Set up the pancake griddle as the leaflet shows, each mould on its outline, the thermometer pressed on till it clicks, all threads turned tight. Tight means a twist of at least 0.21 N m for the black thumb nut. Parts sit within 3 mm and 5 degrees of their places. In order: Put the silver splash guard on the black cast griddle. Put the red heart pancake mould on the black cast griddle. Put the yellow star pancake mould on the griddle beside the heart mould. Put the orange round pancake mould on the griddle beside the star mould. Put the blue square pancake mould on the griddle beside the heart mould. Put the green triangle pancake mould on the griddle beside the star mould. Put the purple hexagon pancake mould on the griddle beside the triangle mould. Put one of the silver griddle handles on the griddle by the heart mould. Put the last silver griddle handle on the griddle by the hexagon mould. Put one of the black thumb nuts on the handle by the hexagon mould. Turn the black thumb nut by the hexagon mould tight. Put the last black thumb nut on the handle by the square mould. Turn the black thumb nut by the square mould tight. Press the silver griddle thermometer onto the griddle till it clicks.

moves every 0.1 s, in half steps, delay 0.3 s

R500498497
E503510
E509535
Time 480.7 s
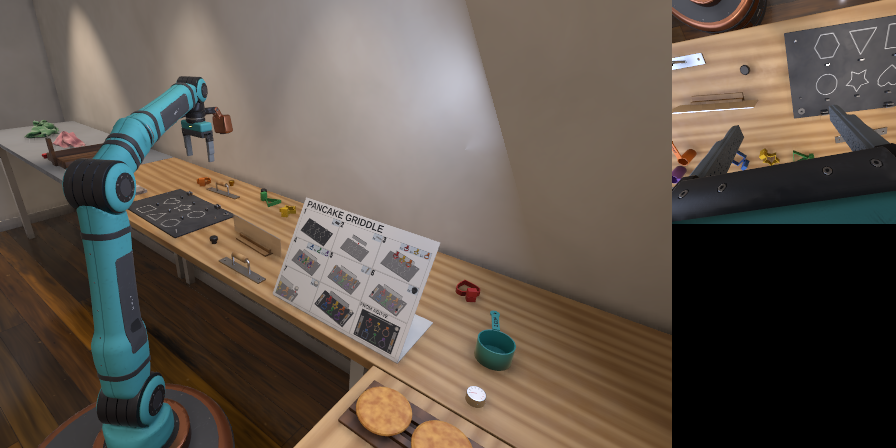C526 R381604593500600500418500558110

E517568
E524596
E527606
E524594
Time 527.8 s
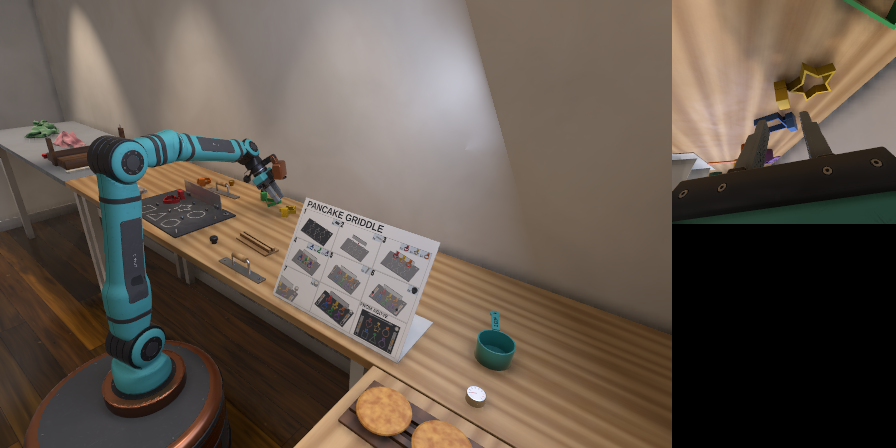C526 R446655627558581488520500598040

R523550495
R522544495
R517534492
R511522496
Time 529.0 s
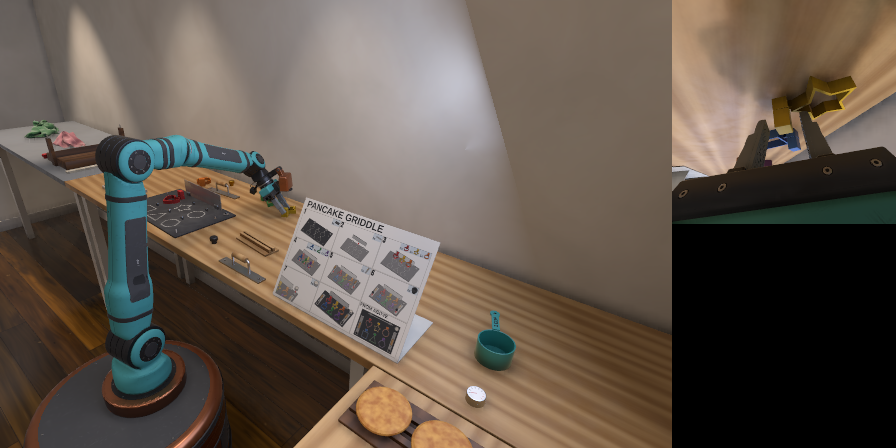C526 R452668626557581487520501598040

hold
R498492498
R496470499500498500500
R488446500502492500500
R465436509502480500500
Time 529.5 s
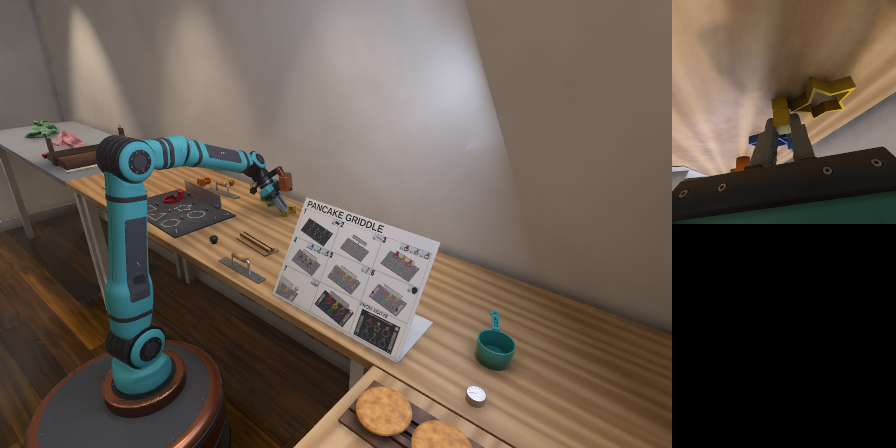C526 R452668626557581487520501598017

R440440516502466500500
R420452521500456500500
R414460524500452500500
R415462524500450500500
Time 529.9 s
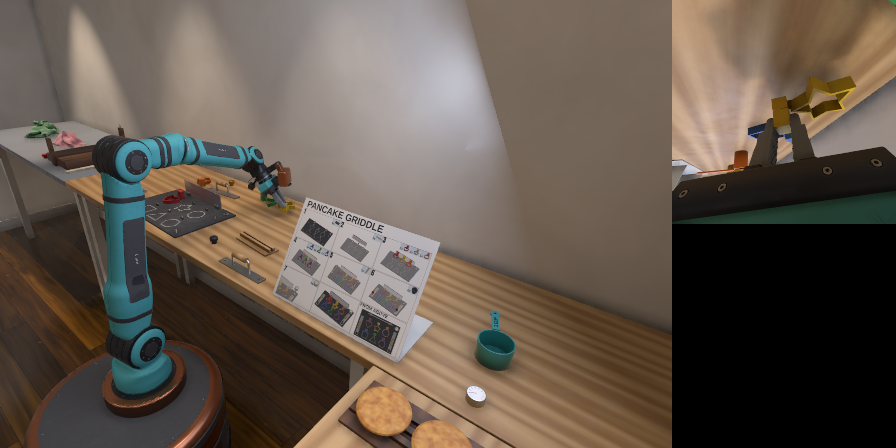C526 R449660627558581492514500599017

R417464524502450502500
R419464522502450502500
R421464520502450502500
R423464520502450500500
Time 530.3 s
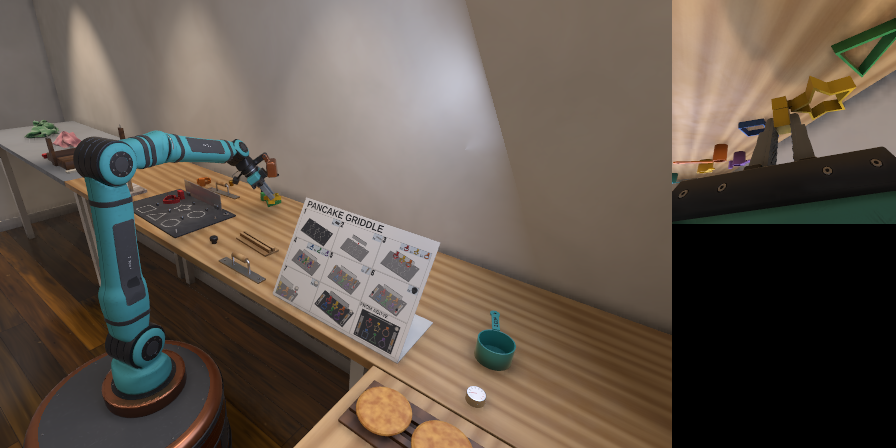C526 R435653631559581507486501599017

R422464518502450501500
R423464518502450501500
R424464518502450501500
R424464517502448501500
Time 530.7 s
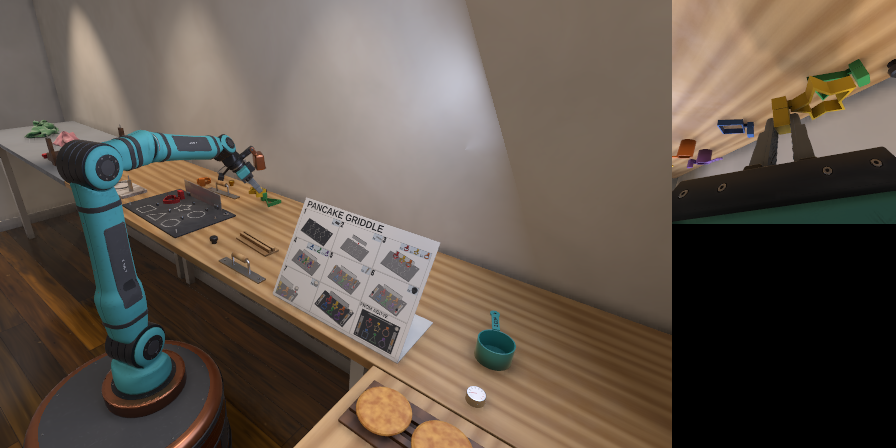C526 R421647635554581524458501591017

R424462515502448501500
R425464513500450500500
R424464513500450500500
R424468514500450503500
